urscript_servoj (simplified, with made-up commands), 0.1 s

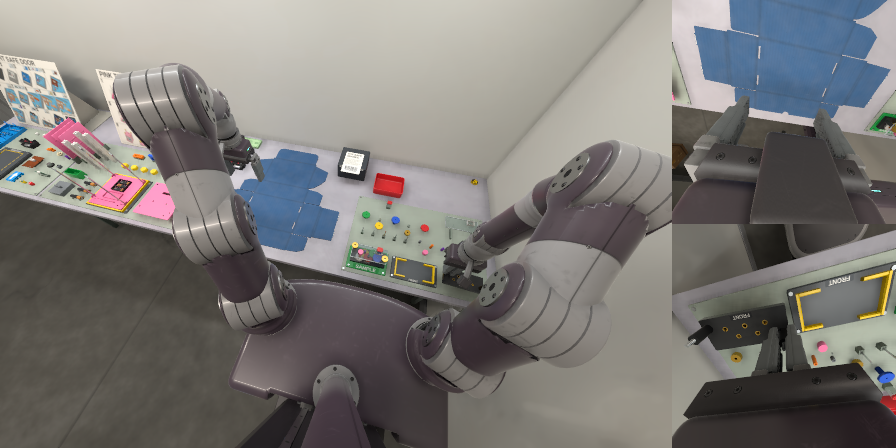R joints 19 18 30 123 -1 10 -15, 313 -277 66, -1 0 -100, 6 100 0, 12. L joints 33 27 6 95 0 53 -33, 416 416 213, 0 0 -100, 0 -100 0, 94. Torso joints 698. Base. Camera 6 16 753, 48 12 -87, 24 -97 0
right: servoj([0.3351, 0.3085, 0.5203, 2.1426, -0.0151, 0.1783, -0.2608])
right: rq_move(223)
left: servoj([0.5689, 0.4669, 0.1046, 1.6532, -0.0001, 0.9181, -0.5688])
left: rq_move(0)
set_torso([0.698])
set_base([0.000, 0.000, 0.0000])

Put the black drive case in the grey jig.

right: servoj([0.1469, 0.2887, 0.5322, 2.1786, -0.0061, 0.1504, -0.1021])
right: rq_move(255)
left: servoj([0.5697, 0.4668, 0.1046, 1.6533, 0.0008, 0.9179, -0.5703])
set_base([0.000, 0.000, 0.0005])
